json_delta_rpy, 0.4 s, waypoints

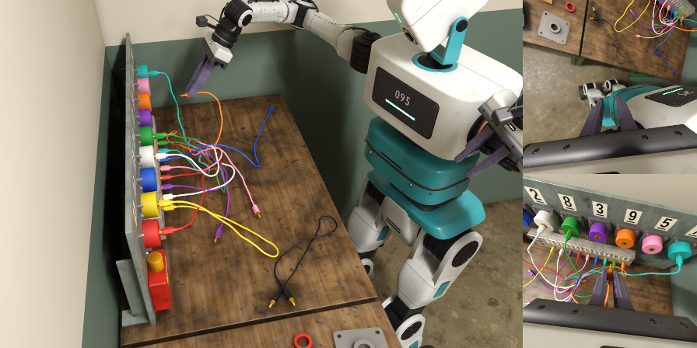R 483 -482 243, 56 -11 -82, -21 -98 -1, 14. L 164 221 339, 3 -41 -91, 4 -91 41, 28. Base. Camera 896 660 953, -37 -66 -65, -87 49 0

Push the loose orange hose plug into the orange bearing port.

{"right": {"position": {"x": 47.1, "y": -39.1, "z": -23.3}, "rotation": {"roll": -0.3, "pitch": -0.8, "yaw": -5.0}, "grip": 0.00}, "left": {"position": {"x": 0.4, "y": -0.1, "z": -0.1}}, "base": {"forward": 0.2, "left": 0.0, "turn_left": 0.0}}
